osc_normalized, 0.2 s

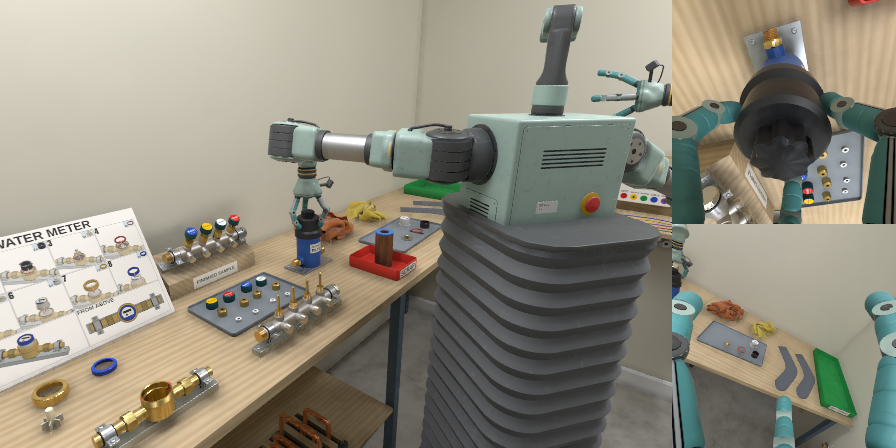R 305 -420 543, 76 65 -7, 65 -76 -1, 142, tips 0 -82 147, 71 41 147, -71 41 147. L 523 417 153, 0 -1 -100, -59 -81 1, 71, tips 0 42 146, 32 -31 146, -43 -12 146. Base. Camera -705 642 575, 92 -24 -33, -25 -97 0

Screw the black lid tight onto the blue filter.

[-0.001, 0.002, 0.001, 0.000, 0.000, 0.000, -1.00, 0.000, 0.000, 0.000, 0.000, 0.000, 0.000, 0.000, 0.000, 0.000, 0.000, 0.000, 0.000, 0.000, 0.000, 0.000, -0.06, 0.000, 0.016, 0.000, 0.021, -0.008, 0.001, -0.014, -0.012, 0.000, 0.000, 0.000, 0.000]
